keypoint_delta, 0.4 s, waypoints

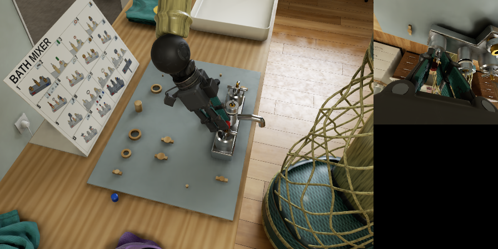R 85 658 545, 51 85 -13, 25 0 97, 16. Camera 797, 0 78 63, 100 0 0

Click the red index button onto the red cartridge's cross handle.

R505505499497504517489504485
